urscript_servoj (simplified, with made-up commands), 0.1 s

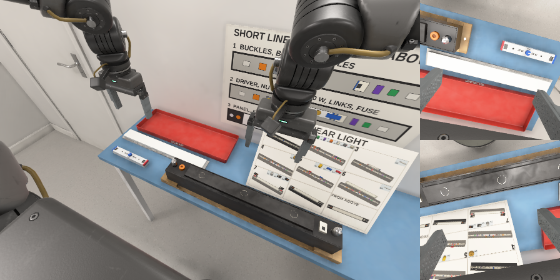R joints 119 -2 -99 96 -77 28 -172, 460 20 1173, 0 0 -100, 0 100 0, 110. L joints -29 133 24 112 -64 28 139, 450 449 1165, 0 0 -100, 0 100 0, 110. Torso joints 817. Base. Head 25 46. Camera 127 35 1513, 63 29 -72, 42 -91 0
right: servoj([2.0801, -0.0300, -1.7248, 1.6693, -1.3472, 0.4885, -2.9971])
right: rq_move(0)
left: servoj([-0.5136, 2.3140, 0.4259, 1.9574, -1.1083, 0.4967, 2.4269])
left: rq_move(0)
set_torso([0.817])
set_base([0.000, 0.000, 0.0000])
set_head([0.4305, 0.8042])

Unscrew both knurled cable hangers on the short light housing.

right: servoj([2.0854, -0.0242, -1.7108, 1.6971, -1.3492, 0.4853, -2.9725])
left: servoj([-0.4912, 2.3043, 0.4242, 1.9818, -1.1165, 0.4931, 2.4364])
set_base([0.045, 0.000, -0.0007])
